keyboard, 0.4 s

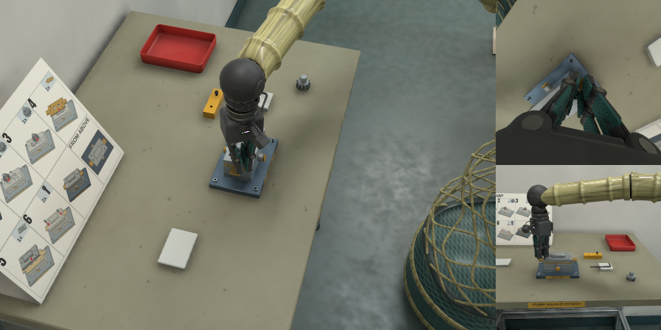R -13 1035 898, -1 100 0, -96 -1 -29, 9. Camera 1132, 0 76 65, 100 0 0

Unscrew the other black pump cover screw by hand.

> a7 s2 e20 z15
